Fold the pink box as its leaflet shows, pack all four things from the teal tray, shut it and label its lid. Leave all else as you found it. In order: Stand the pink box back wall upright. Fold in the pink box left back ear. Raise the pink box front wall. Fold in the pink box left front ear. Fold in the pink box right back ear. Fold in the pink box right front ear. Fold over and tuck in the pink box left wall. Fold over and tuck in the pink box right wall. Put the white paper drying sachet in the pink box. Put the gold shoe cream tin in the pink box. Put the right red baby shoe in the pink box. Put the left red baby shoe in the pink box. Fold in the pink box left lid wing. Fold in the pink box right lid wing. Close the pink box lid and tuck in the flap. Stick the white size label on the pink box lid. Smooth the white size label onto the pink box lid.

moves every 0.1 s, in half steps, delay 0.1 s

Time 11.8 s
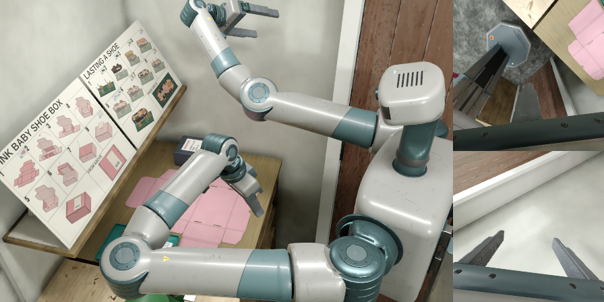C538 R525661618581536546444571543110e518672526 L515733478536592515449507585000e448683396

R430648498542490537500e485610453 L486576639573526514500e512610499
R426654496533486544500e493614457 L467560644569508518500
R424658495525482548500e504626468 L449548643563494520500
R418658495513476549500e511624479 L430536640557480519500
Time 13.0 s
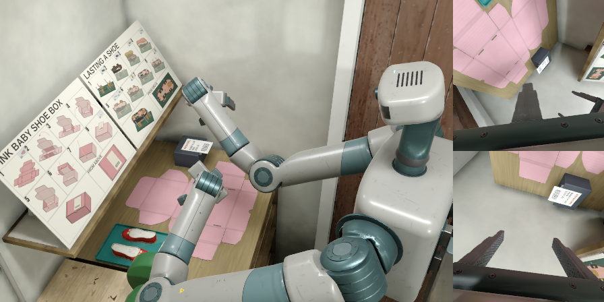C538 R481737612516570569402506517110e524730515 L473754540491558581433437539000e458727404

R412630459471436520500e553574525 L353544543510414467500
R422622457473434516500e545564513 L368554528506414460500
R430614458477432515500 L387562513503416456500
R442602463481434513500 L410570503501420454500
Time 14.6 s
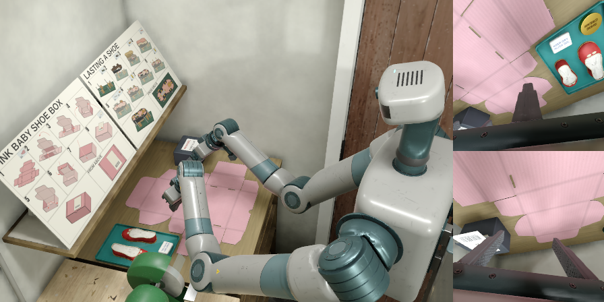C538 R453790598445579526441485420110e550761523 L442793543468589531431500428000e484748440

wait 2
R502496498
R502494496 L502496498
hold
R502496496
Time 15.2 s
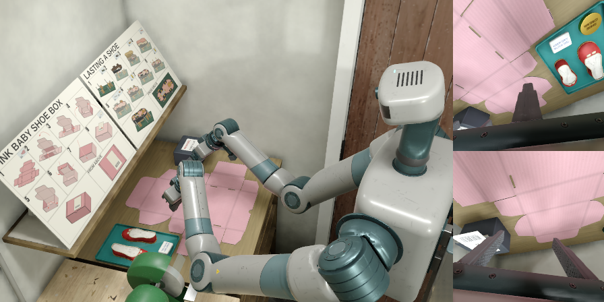C538 R454790598445579526441485420110e550761523 L442793543468589531431500428000e484748440

hold
hold
R478524505500498500500 L478522505
R455552511 L453550511
R439580516 L437580516
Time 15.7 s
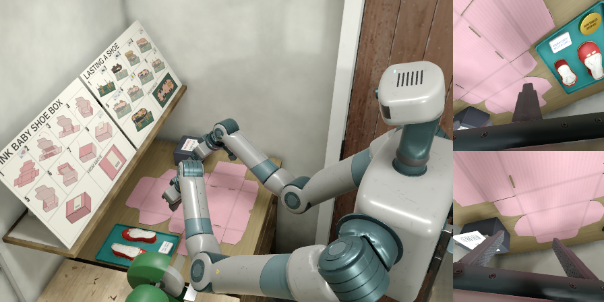C538 R453791598445579526441485420110e550760523 L442793543467589531431500428000e484748440

R441588519 L439590514
R461566512502500502500 L457568507
R482534505 L480534503
hold
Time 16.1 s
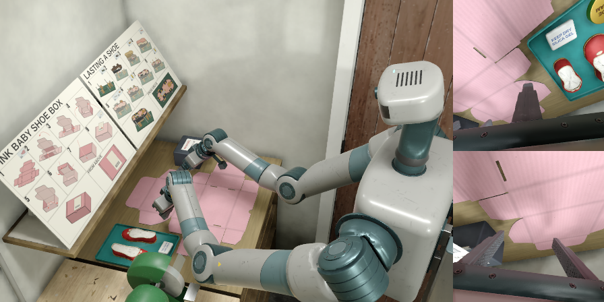C538 R443805601445580525442485420110e546755529 L432807546468590531431500428000e485745445

R502496496
hold
hold
hold
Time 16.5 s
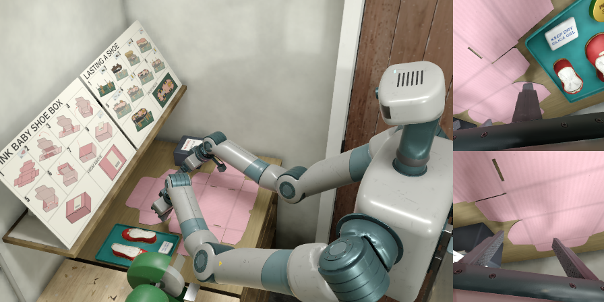C538 R442806601444579526442485420110e546755529 L431808546468589531431500428000e486745446

hold
R502496500
hold
hold
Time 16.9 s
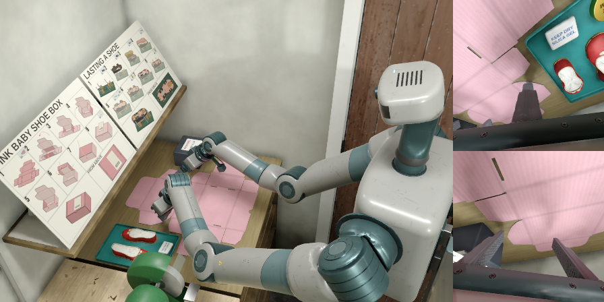C538 R442806601444579526442485420110e546755529 L431808546468589531431500428000e486745446

hold
R500516498 L502516498
R500532498 L502530498
R502538496 L502538496
R502532498 L502530498
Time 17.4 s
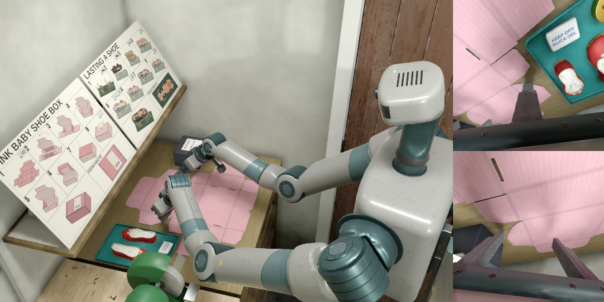C538 R442808601444579526442485420110e546754529 L431811546468589531431500428000e486746446

hold
L502506498
hold
hold
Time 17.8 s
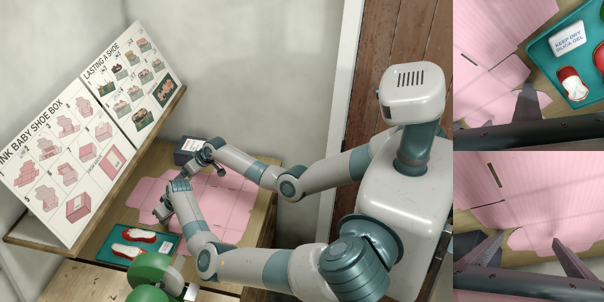C538 R442811601444579526442486420110e547754530 L431815546467589532431500428000e488746447

hold
B496499500
B486496500
R506506496 L504502496 B471492499
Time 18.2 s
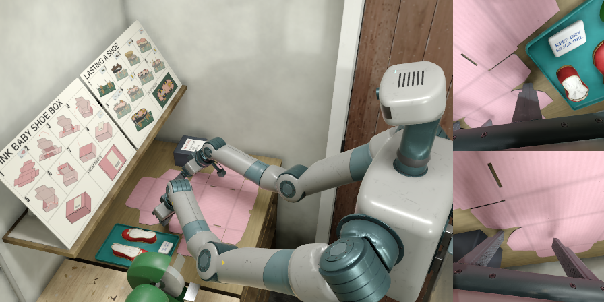C538 R442811601444579527442486420110e547754530 L431815546467589532431500428000e488746447

B457488499
B447485499
B443483499
B446484499
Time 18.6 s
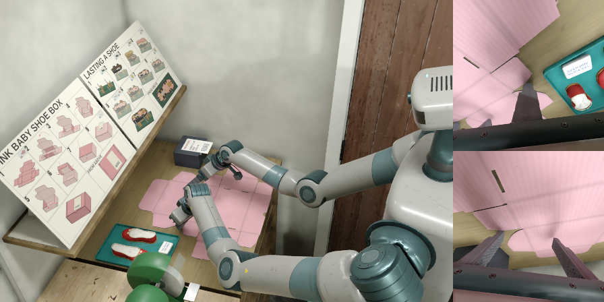C538 R461811595444578527443487419110e563755524 L450814540467589532431500428000e503747441

B454487500
B467491501
B483495501
hold
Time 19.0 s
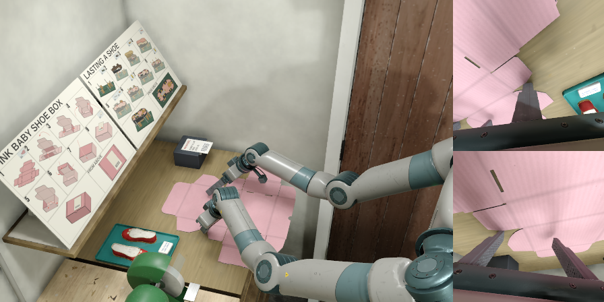C538 R480811591444578526442485420110e583754520 L469814535467589532430500428000e524746437

hold
hold
hold
hold
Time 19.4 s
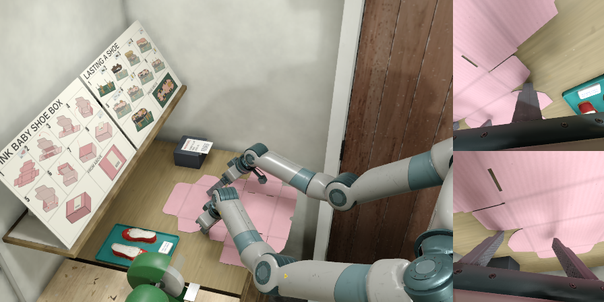C538 R480812590446579528440487421110e583754519 L468815535468589531430500428000e525746437

R516460497500500498460 L508454498500500500500
R534430494500500496460 L518418495
R571426488498500494460 L553412485500498498500
R607454478496498492460 L594444472498496498500
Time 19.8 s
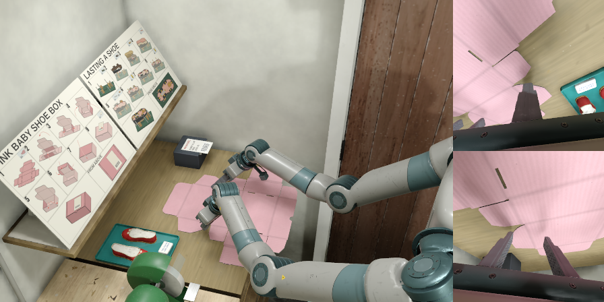C538 R482806591447580528440488421057e584756517 L469807535468589531431500428000e523746435

R634486474497498488460 L624480463496494496500
R642500476497500486471 L634498464496494496500
R642506478497500484500 L634506464494496496500e536550474
R640508478497500484500 L634512464494496494500e539548478
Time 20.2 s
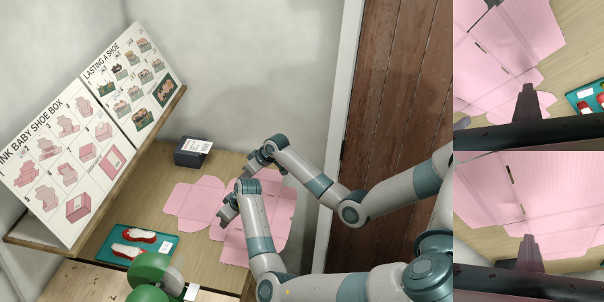C538 R504803587453584526440491421000e594766512 L489803530469590529433501426000e526754428

R640508476497500484500 L634512462494494494500e541546482
R642506474497500484500 L636510462e549546485
R644506474495500484500 L636508462496494496500e553544489
R644506476495498484500 L636508462496494496500e555542491
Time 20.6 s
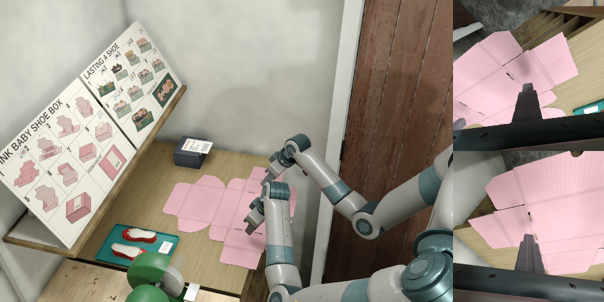C538 R526804583460588525439495421000e605775508 L511805524470592526435500424000e533763424

R644506476497498484500 L636508462494494494500
R640510476497500484500e569534484 L632512464
R630524478497500486500e567530480 L620526467496496496500
R607544480497500488500 L600544472496496496500
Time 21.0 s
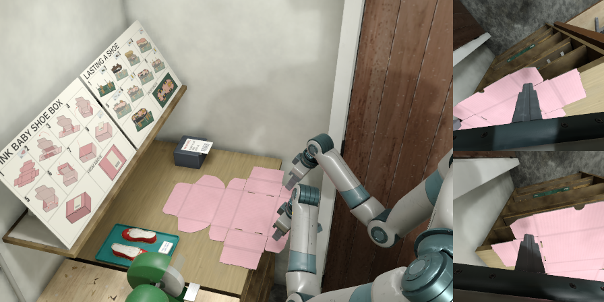C538 R550806580468592523439498421000e618782505 L533806518472593523437500422000e543770422

R563564490 L555564483
R516574497498500494500 L514574495
R492556502 L490558499
R490530501 L488532499
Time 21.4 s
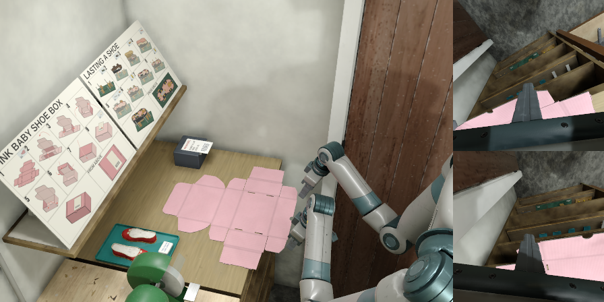C538 R559817578472594521439500421000e626786501 L542817516473594521438500421000e550775420

hold
hold
hold
hold
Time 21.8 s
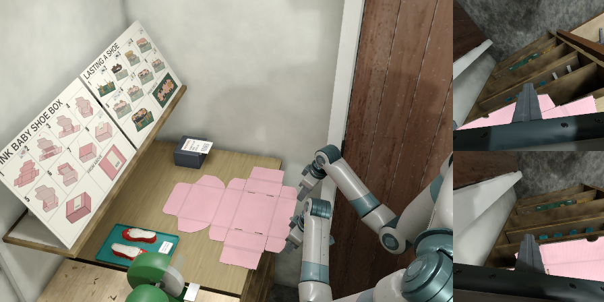C538 R559819579473594521439500421000e626786501 L541819516473594521438500421000e551775419

hold
hold
R498498496 L498500498
hold
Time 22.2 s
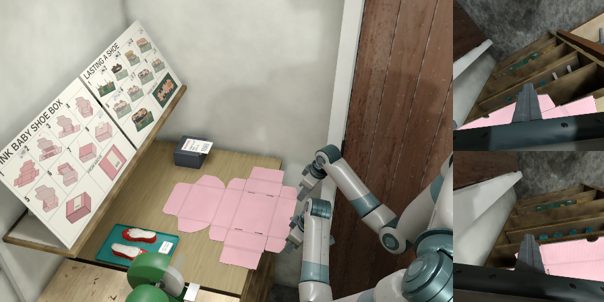C538 R559819579473594521439500421000e626786501 L541820516473594521438500421000e551775419

hold
L500498498
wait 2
R496500498 L494498500
R492502500 L490500501
R486504501 L484500501
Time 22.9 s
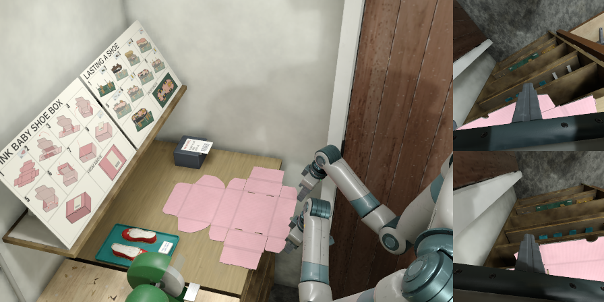C538 R558819578473594521439500421000e626786501 L541820516473594521438500421000e551775419

R488500501500502500500 L486496501
R502476496 L500474498
R516444493 L516446493
R523414491 L523416491
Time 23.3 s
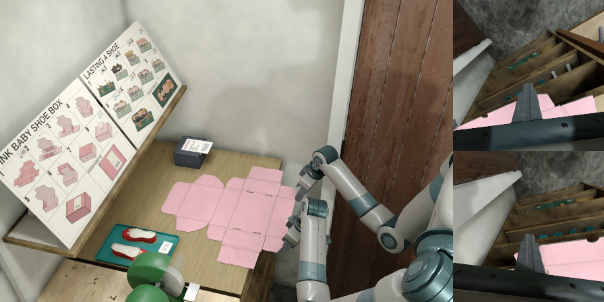C538 R556819579473594521439500421000e625785502 L538819516473594521438500421000e550775419

R516404493 L518404493e484480529
R508426496 L508426496
R502460498 L502460498
L498486496498498500500
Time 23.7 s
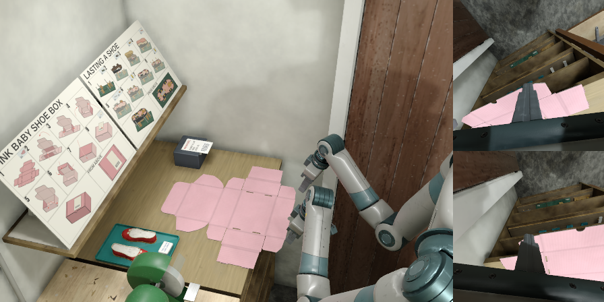C538 R559805578472594522438500421000e623784504 L542805516473594522438500421000e548773423

hold
L502498496
hold
hold
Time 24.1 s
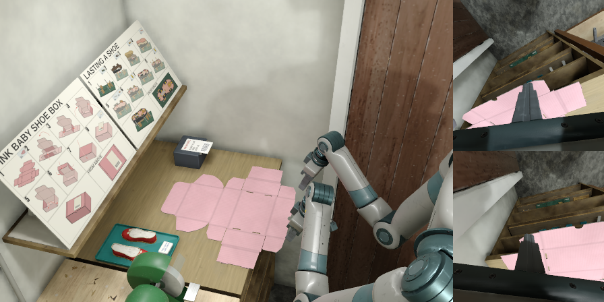C538 R559804578473594521438500421000e622784505 L541804516473594521439500421000e548772424

hold
hold
hold
R492456494502500502540 L458496504506508504500
R477424487504502504540 L415494509510514507500
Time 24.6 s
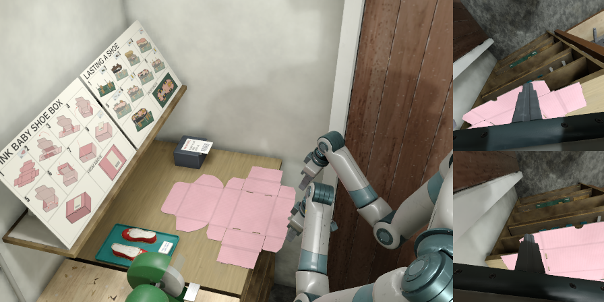C538 R559804578473594521438500421000e622784505 L541804516473594521439500421000e548772424

R441430474508508508540 L377494513511520511500
R406470458513514513540 L367492514513522511500
R383506449515516517540 L365492516515522511500
R375520446519518519540 L367490516515522511500e430466460
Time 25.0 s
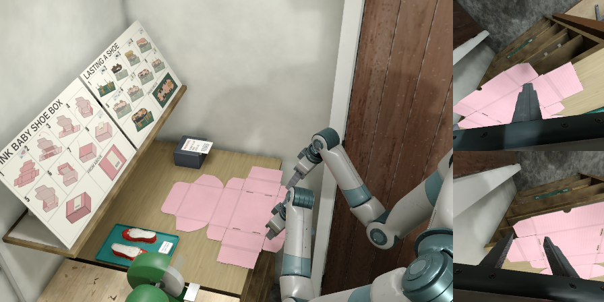C538 R549795574469591527435501424080e616782503 L522804518471591529430501428000e538769419

R377524447519518519530e482500435 L371490516515522511500e432464462
R381530447519518519500e498502462 L371490518513522513500
R400554456515514517500e515508485 L369492518513522513500
R424576465511510515500e519510485 L369490518515522513500
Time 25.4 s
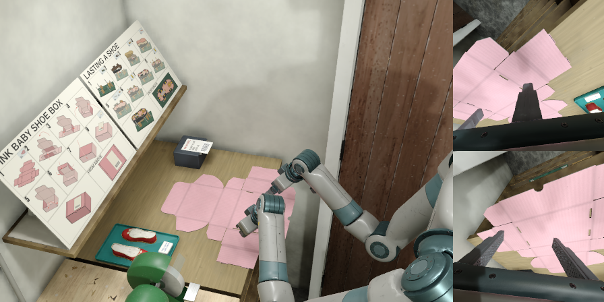C538 R528800565464584540427501432110e612782492 L500802522470586540422502438000e527764412

R457582479 L371492518515520511500
R483572489504502506500 L375492517516514507500
R496554496504500508500 L391496518518500499500
R502540500503500514500 L411502515521484489500
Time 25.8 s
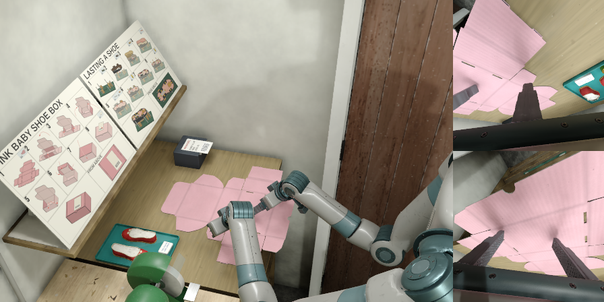C538 R520812562461581545424500434110e615783489 L478801525470581551415502447000e519757409

R502528500502498526500 L439508514521472481500
R502526500500498536500 L455512515521466477500
R500524502498496542500 L463516516519466477500
R500522502495494546500 L465516518517466477500
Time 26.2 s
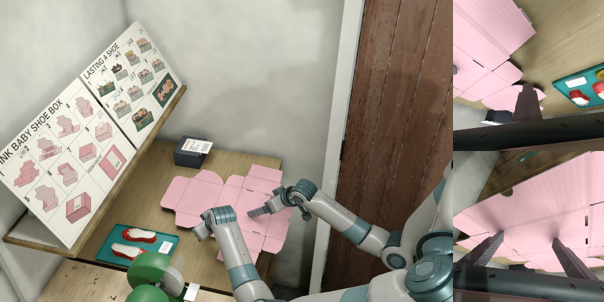C538 R520812562449571549425492434110e622786486 L467802527470577556425518436000e519756411

R498520502495492548500 L465514516518466475500
R494520504495492546500 L469514514517466477500
R492522504494494532500 L477510511513476483500
R490526505493494518500
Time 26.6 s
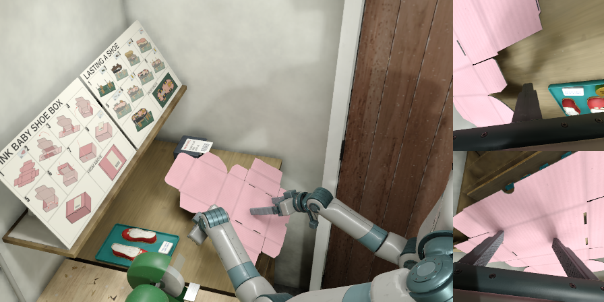C538 R521811562432554549431474433110e634789482 L462804529470576558442534426000e521757415

hold
hold
hold
R486528505
R486528505494496502500
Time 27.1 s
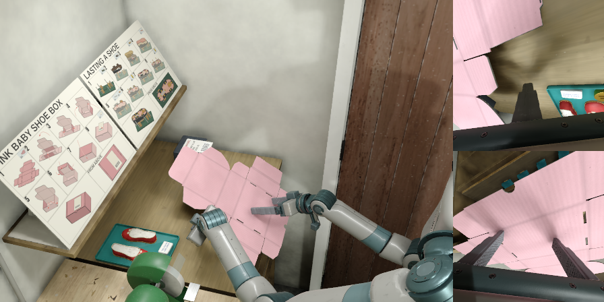C538 R522810562429552548433471432110e638790482 L461805529470575559446537425000e522757416

hold
L496504508
L495504510
L495504510
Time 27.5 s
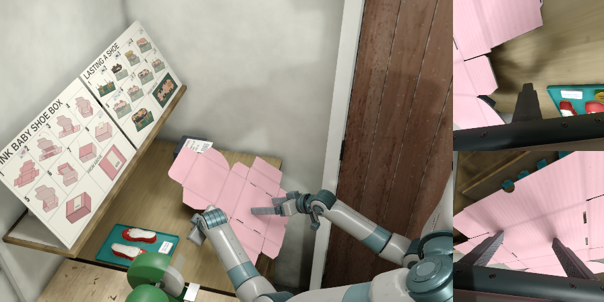C538 R522810562429552548432471432110e638790482 L461805529470575559446537425000e522757416

hold
hold
hold
L500514542508506498500
L503526580518512499500
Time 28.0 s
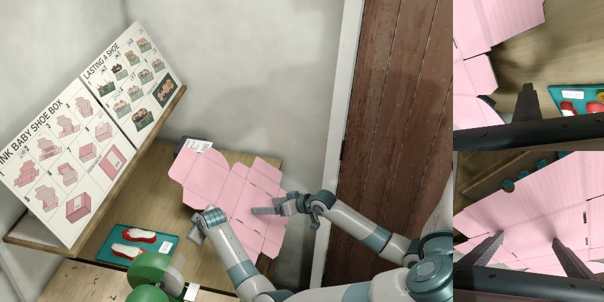C538 R522810562429552548432471432110e638790482 L461805530470575559446537425000e522756417

L506532605524516497500
L508530603524516495500
L505524588520514495500
R486528505494496500500 L504518572518512497500
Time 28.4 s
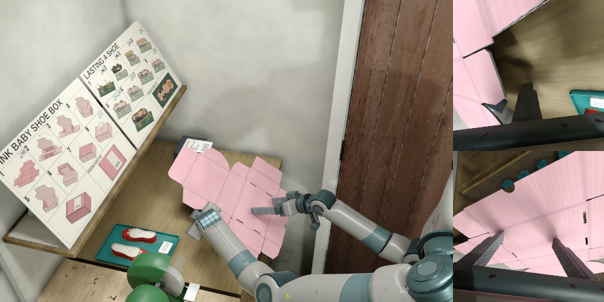C538 R522810562429552548432471432110e638790482 L462810546477567570440547435000e524752428

R486532505495498488500 L501510546
R486536503493498476500 L501506524
R488540503494500466500
R490542501492500461500
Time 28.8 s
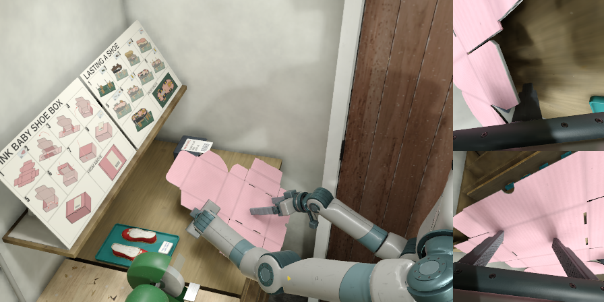C538 R521811562435558549429477433110e634789482 L462811553481563575438552441000e525745438

R492544502492500459500
R496546502491500457500
R498548500489500457500
R502548500489500457500
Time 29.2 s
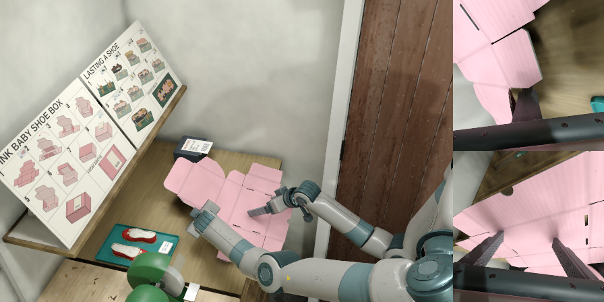C538 R520812562450572549425492434110e624787484 L462811553481563576438552441000e526745439

R502546500490500469500
R504544498491498481500
hold
R506540498
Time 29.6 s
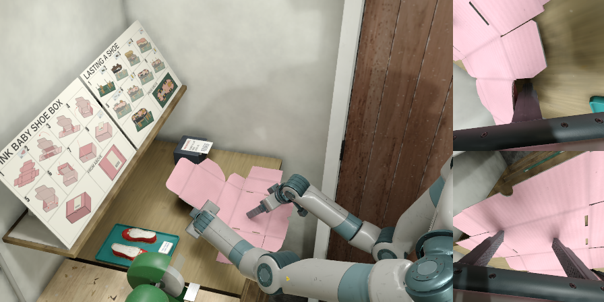C538 R520813562461579546424500435110e615783488 L462811553481563576438552441000e525745438

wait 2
L506472502509494488500
L514444503517488481500
L526422502520488475500
L540418498518496475500
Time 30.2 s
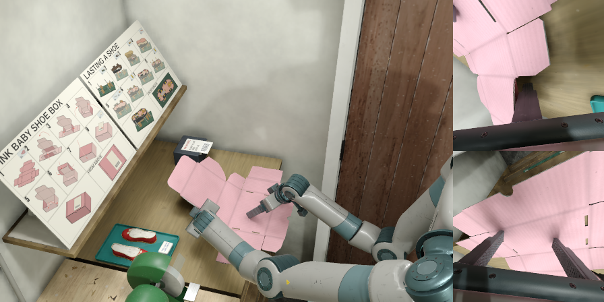C538 R520813562461580546424500435110e615783488 L463808553481561577442557442000e525748435

L554422497513508481500e491528449
L566430494509520488500e487520451
L579444489506530496500
L587458485504536498500
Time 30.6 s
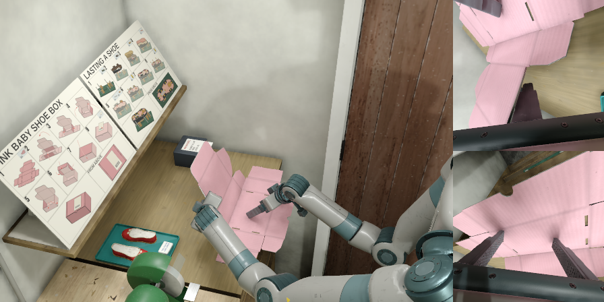C538 R520813562461579546424500435110e615783488 L470795552489555583448568448000e524754426

L593484479500540500500
L593504478494542500500
L583526479490536499500
L571540480488528499500
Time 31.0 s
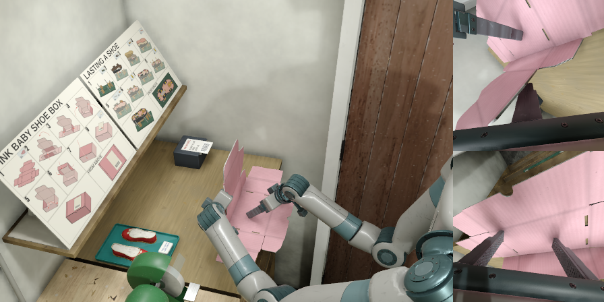C538 R520813562461579546424500435110e615783488 L485790549507555583439568460000e523757420

L559554483486518501500
L547562487484510503500
L539568488478504505500
L533568490474500506500
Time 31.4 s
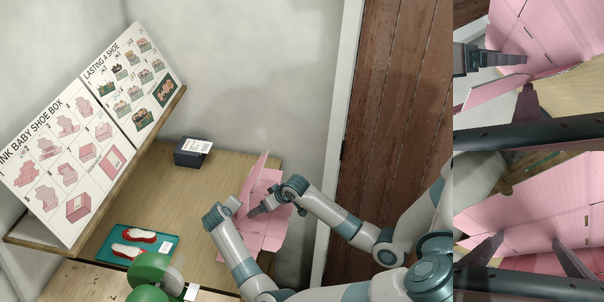C538 R520813562461579546424500435110e615783488 L496797545517561578433565464000e524758419

L522548493
L512528497488500503500
L510520497
L510518497494502498500
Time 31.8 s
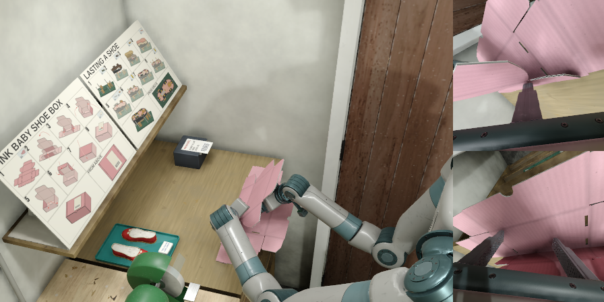C538 R520813562460579547424500435110e615783487 L499804544514569571431559457000e525758420

hold
hold
L508516500
hold
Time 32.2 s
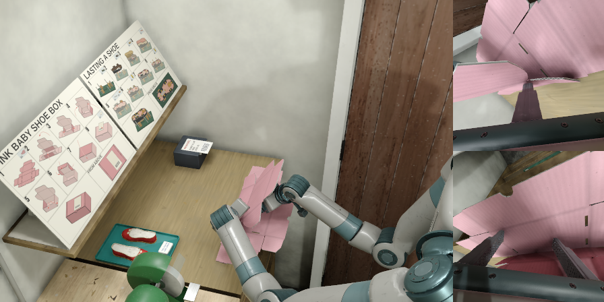C538 R520813562460579547424500435110e615783487 L499804544514569571431558457000e525758420

hold
hold
hold
L506512498498502498500
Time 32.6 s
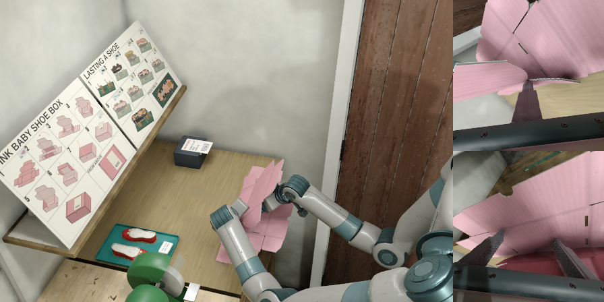C538 R520813562460579547424500435110e615783487 L499805544514569571431558457000e525758420

L492506498508508502500
L472500496520512507500
L448500497527512516500
L432502498525512522500
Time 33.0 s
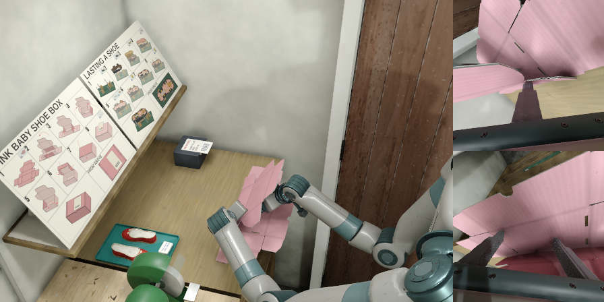C538 R520813562460579547424500435110e615784487 L497804543516565574428559464000e525759419

R508540498494498492500 L432506498512512529500
L440508496498514534500
L450512495488514537500
L454516491482516537500
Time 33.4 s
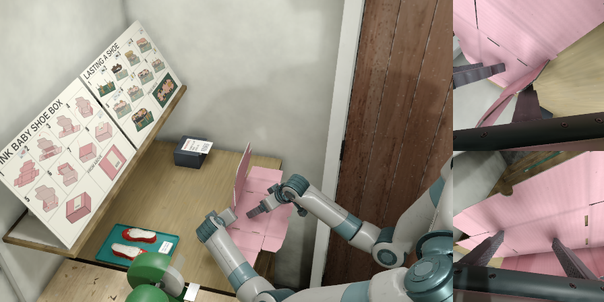C538 R520813562461579546424500435110e615783488 L486805543512562578417549474000e523757418

L455518489480516537500
R508538498 L454516491482516537500
R508518498 L456512493482516539500
R506498498e502498528 L456514491482516539500
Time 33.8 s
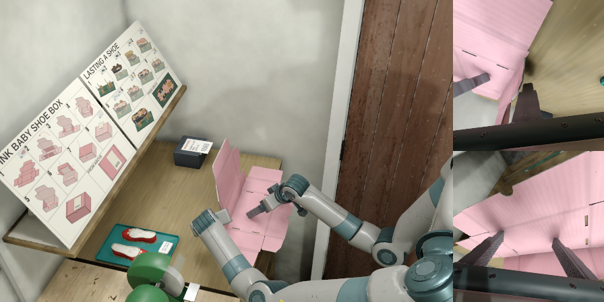C538 R520813562461579546424500435110e615783488 L478808541504571570406527478000e519752421

R506476500494494492500e503496550 L456512491482516539500
R504460506496490492500e496490560 L461512490482516537500
R497458520495480490500 L475504490
R488476527491470487500 L490500493493506514500
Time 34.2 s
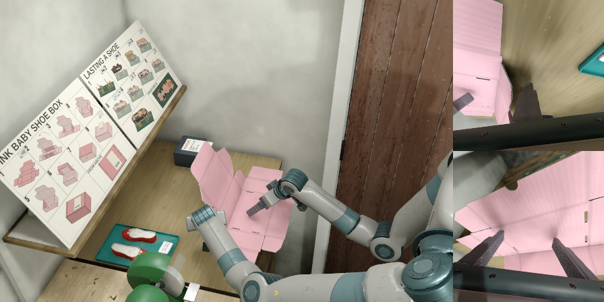C538 R520810563462582543426501433110e616783493 L471811540494578562401504486000e517748423

R484494537489462483500
R480502541487458483500
R480502541487458483500
R480502541487458483500
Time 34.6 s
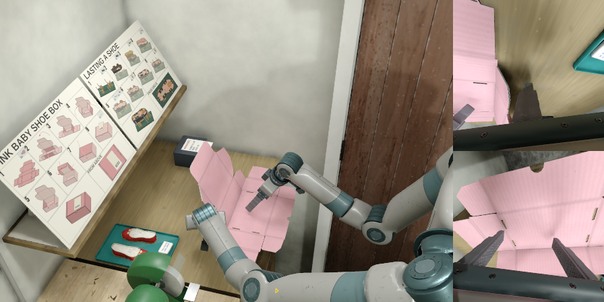C538 R517808569463588530442503418110e612779506 L470811539492579561401500487000e516746424

R482500539487458483500
R482502539489460483500
R486516531491466487500
R491534523493476490500
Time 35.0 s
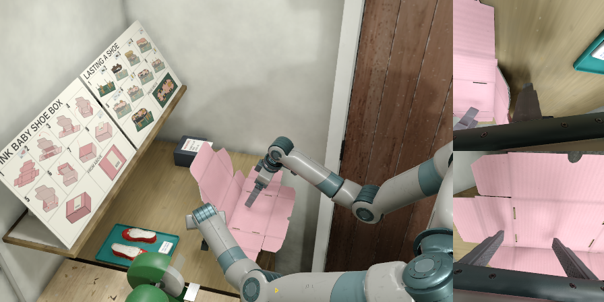C538 R513809576466593515463501407110e606771521 L470811540492579561401500487000e516746424

R497548512
R498548504498494498500
R500536498
hold
